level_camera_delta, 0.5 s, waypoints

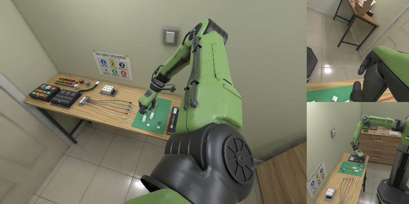R -34 579 446, -6 100 -5, -77 -8 -63, 9, tips 17 29 106, 18 64 108, 6 43 74, -10 40 66. Head -55 48. Camera 1535, 0 74 67, 100 0 0

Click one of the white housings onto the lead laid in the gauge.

R500525500500500500501t500500501i499501501m500500499r500499500 E503498
